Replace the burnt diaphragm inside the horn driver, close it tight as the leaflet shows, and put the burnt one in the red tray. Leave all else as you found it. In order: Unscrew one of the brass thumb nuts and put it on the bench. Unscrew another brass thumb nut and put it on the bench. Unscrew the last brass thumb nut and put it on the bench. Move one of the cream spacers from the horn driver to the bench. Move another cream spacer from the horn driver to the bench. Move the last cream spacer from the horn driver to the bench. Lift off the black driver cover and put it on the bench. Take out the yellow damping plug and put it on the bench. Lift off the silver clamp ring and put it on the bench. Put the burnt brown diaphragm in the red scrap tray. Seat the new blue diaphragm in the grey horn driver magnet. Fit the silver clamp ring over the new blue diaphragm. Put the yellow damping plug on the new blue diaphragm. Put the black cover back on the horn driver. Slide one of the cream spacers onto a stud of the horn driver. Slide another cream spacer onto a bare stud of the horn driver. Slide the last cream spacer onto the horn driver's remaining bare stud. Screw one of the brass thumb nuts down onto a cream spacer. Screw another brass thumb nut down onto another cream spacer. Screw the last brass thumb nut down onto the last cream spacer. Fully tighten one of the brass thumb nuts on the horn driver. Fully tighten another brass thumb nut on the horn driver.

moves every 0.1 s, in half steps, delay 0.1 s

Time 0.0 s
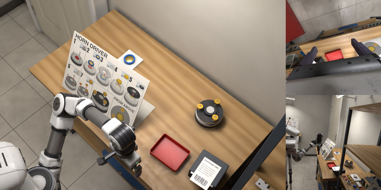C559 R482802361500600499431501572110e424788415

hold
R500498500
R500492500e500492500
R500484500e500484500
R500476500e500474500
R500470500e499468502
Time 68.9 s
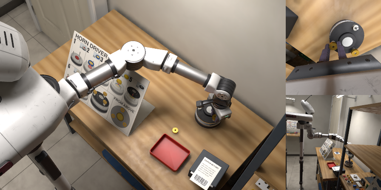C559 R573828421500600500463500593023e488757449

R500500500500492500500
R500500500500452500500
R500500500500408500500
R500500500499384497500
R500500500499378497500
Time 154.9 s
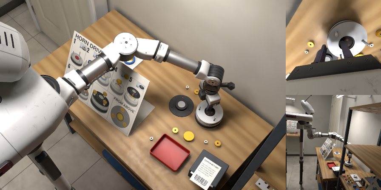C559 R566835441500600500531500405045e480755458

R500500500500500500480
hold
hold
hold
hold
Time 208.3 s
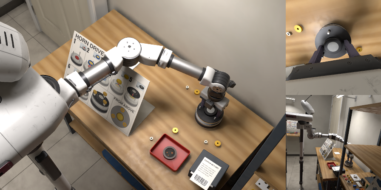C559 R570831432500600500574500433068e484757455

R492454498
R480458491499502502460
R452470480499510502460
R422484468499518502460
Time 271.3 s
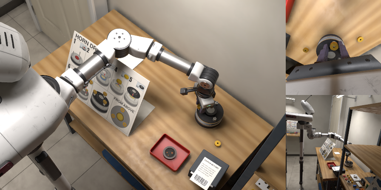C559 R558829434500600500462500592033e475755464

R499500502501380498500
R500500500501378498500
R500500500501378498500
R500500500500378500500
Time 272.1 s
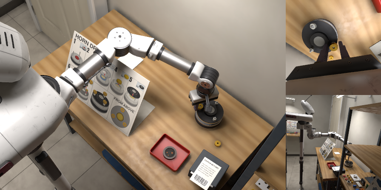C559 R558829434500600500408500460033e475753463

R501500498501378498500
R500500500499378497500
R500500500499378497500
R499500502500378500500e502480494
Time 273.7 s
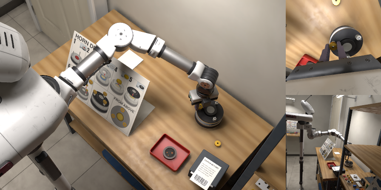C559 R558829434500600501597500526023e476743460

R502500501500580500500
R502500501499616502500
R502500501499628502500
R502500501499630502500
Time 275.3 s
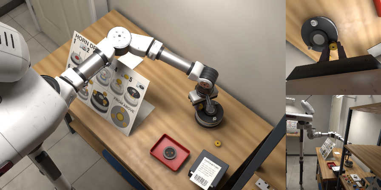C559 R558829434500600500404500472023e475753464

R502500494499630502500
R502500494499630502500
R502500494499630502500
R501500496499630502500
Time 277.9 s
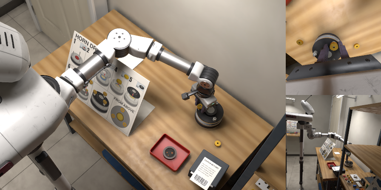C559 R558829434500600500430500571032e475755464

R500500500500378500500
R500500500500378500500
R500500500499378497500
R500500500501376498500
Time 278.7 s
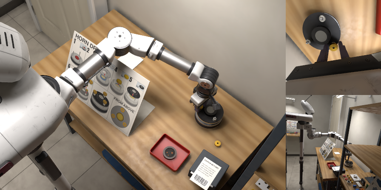C559 R558829434500600500439500420032e475752463

R500500500500378500500
R500500500500378500500
R500500500501376498500
R500498500501376498500
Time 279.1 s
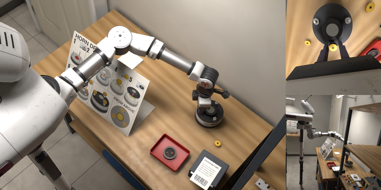C559 R558829434500600500520500402032e475749462

R500500500501378498500
R500500500501378498500
R500500500501378498500
R500500500500378500500
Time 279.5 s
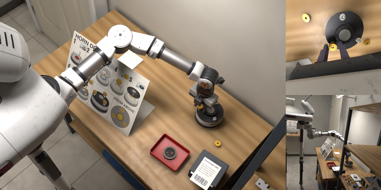C559 R558829434500600500582500442032e476747462

R500500500498398499488
R500500500500442500500
hold
hold
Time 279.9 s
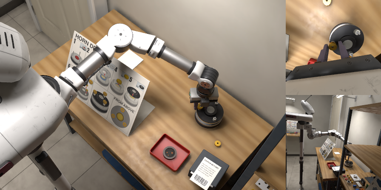C559 R558829434500600500600500507032e476745461

hold
hold
R502498501501524498500
R502500501500570500500
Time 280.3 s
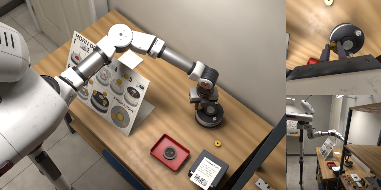C559 R558829434499600500600501506023e476745461

R502500501500608500500
R502500501500626500500
R503500499499630502500
R504500499499630502500
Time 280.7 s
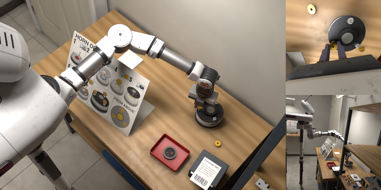C559 R558829434500600500578500438023e475748462

R504500499499628502500
R504500499498628499500
R504500499498630499500
R505500497500630500500
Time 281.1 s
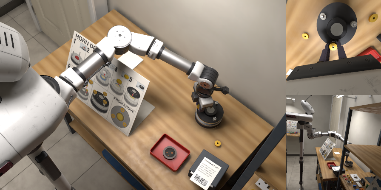C559 R558829434500600500501500400023e475751463

R505500497500630500500
R503500497499630502500
R503500497497630501500
R504500495497630501500
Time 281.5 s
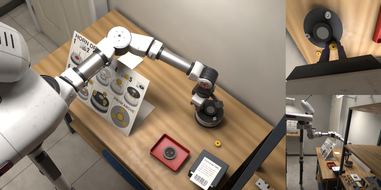C559 R558829434500600501423500437023e475753463

R504500495497630501500
R504500495499630502500
R502500494499628502500
R502500494499628502500
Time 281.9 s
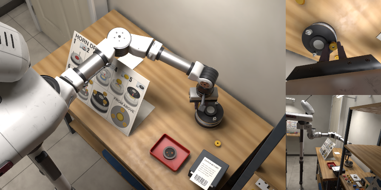C559 R558829434500600500402500521023e475755464

R502500494499630502500
R501500496499630502500
R501500496499630502500
R501500496499630502500
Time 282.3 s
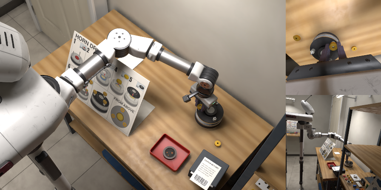C559 R558829434500600501454500589023e474756464

R501500496499608502500
R501500496499560502500
hold
hold
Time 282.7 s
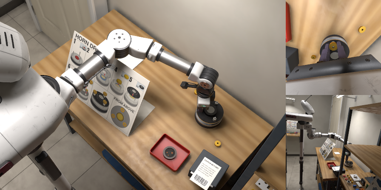C559 R558829434500600501511499599023e475757464

R501500496498502499510
hold
hold
hold
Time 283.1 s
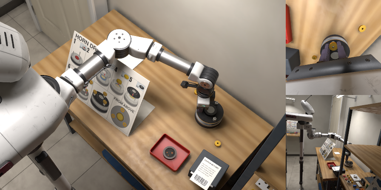C559 R558829434500600500513500599033e475757464

R499498502
R499482502500494500500
R501464498500484500500
R506452487500448500500
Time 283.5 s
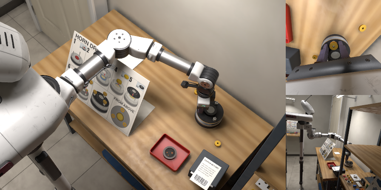C559 R558828434500600500511500599033e474756464

R513450473500408500503
R524462451501384498500
R534480433501376498500
R540502423501374498500
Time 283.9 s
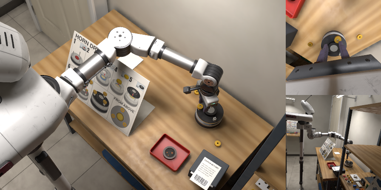C559 R562819427500600500449500586036e480750458

R541516421500372500500
R539530425499372497500
R538540430499372497500
R533552437501374498500
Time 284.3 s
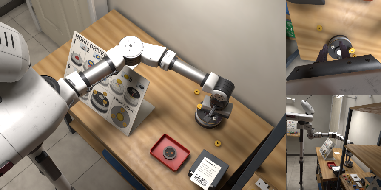C559 R570822411500600500401500515036e489752447

R529560442501374498500
R523568455501374498500
R517568468499374496500
R509558484499376496500
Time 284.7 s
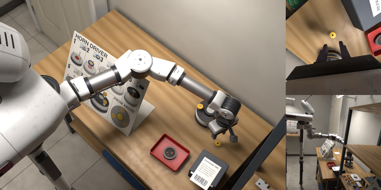C559 R575835401499600500426499433036e496759437

R504542493499382497500
R501522498500420500500
R500508500500464500500
hold
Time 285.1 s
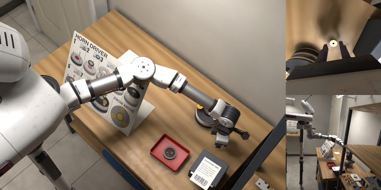C559 R576843399499600500482500402036e496761435

hold
hold
hold
hold
Re508436475
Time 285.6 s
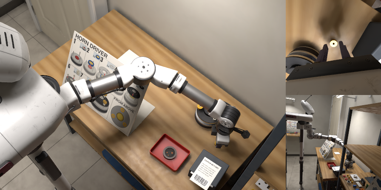C559 R576842399500600500485500401036e496761435

Re512416462
Re509424461
R498500499e505450466
Re506454462
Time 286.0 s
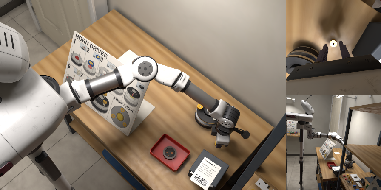C559 R576843399500600500485500401036e499747428

Re506462462
R500498500e505464459
Re505468459
R502498501
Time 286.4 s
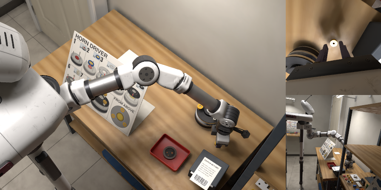C559 R576843399500600500485500401036e499741422

hold
hold
hold
R499514497501500498500
R497524497e504518508
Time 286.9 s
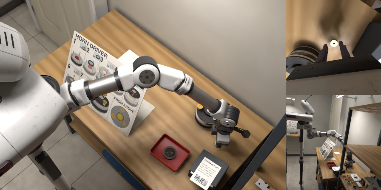C559 R576842399500600500485500401036e500739419

R497530497e503524509
R500522500500500500484e501522511
R500512500
R500504500
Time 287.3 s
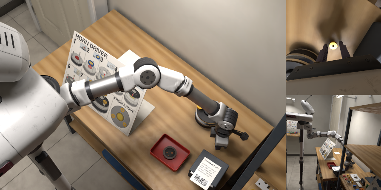C559 R576847399500600500485500401036e500743420

hold
hold
hold
R500498500500498500500
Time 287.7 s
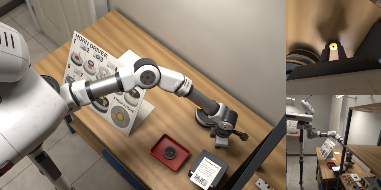C559 R576848399500600500485500401023e500744420

R500488500500482500500e497498510
R499474502500462500500e493496521
R498458506500432500500e489496534
R496446511500408500500e483498545
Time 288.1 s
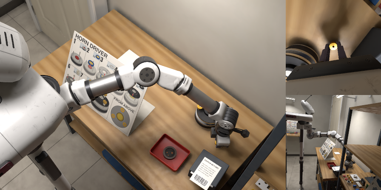C559 R576843399500600500510500401023e499743424

R495438522500390500500e479504556
R496436532501382498500e476496553
R496440543501378498500e478484541
R493446548500376500500e477476532
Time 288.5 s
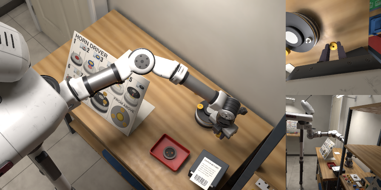C559 R575832404500600501571500430023e496743432

R492454556498374499500e477476532
R491464560498374499500e479484533
R493478554500378500500e481488525
R493492546500384500500e487486513
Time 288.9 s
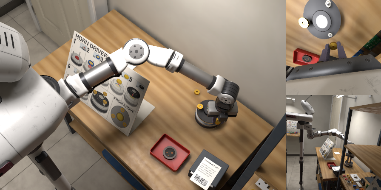C559 R573823416500600500598500520023e490738440

R496506530501392498500e495488503
R497514516501406498500
R499510504500442500500
hold
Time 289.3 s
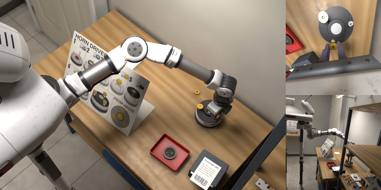C559 R573825421500600500567500574023e490736440

hold
R500500500500500500500
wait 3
R499500497
R499504497
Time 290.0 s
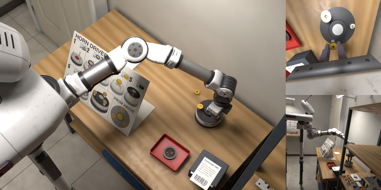C559 R573825421499600500566500575023e490736440

R499506497
R500510500
R500510500
R500510500
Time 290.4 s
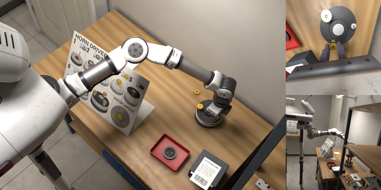C559 R573826420499600500566500575023e490737440

R500510500
R500510500
hold
hold
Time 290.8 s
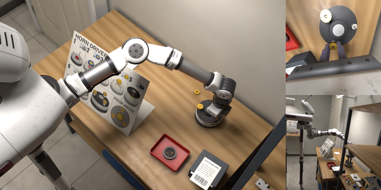C559 R573828420499600500566500575023e490738440

R500504500500550500500
R500504500500600500500
R500504500500626500500
R500504500499628502500
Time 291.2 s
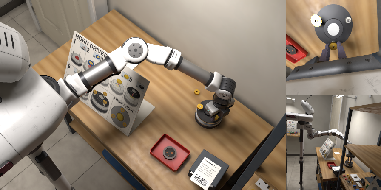C559 R573828420500600500595500530023e490740442

R500504500501628503500
R500504500501630503500
R501504498499630502500
R501504498499630502500
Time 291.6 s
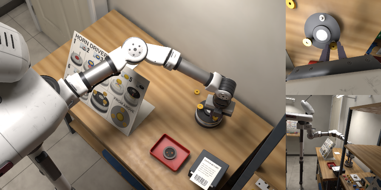C559 R573828420500600501589500454023e490743444

R500504500499628502500
R500504500499628502500
R500504500499630502500
R499504497499630502500
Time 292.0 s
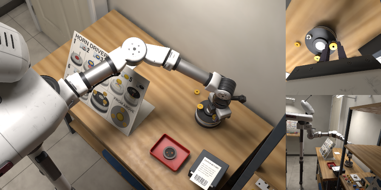C559 R573828420500600500521500402023e489746446

R499504497499630502500
R499504497501628503500
R500504500501630503500
R500504500499630502500
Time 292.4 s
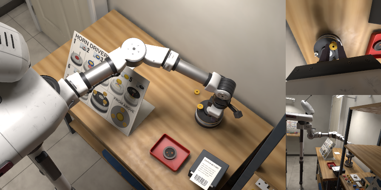C559 R573828420500600500429500430023e489750447

R501504498499630502500
R501504498499628502500e500504500
R499504497499628502500
R501504498499630502500
